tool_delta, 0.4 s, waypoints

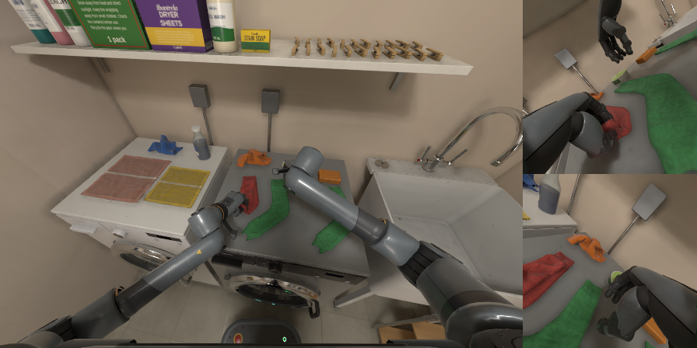R 109 519 468, -1 100 0, -2 0 100, 37, tips 16 20 123, 26 74 125, 6 74 125, -15 74 121. L -79 607 397, 16 94 31, -42 35 -84, 4, tips 19 -43 120, 25 -63 124, 6 -63 124, -14 -60 121. Base. Head 0 46. Camera 1477, 0 72 70, 100 0 0

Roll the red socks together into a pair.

R499501500499500499500t500500500i500499500m500499500r500500500 L501498503509500500496t502479490i498519493m500509497r500503500 B500500500
